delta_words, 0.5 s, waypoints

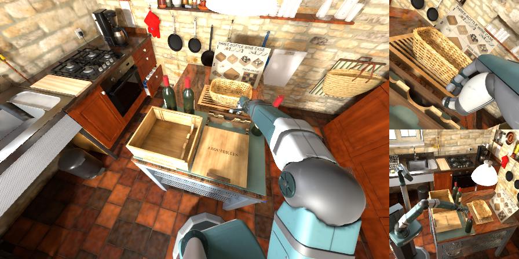R 252 553 520, -3 98 22, 23 -21 95, 13, tips 15 33 124, 21 60 125, 4 61 125. Base. Head 75 55. Camera 1642, 0 82 57, 100 0 0

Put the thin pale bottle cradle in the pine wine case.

R right 24 down 71 away 26 tipnear 8 cw 2 tipleft 2 open 1t500499500i500500500m500500500 E499500
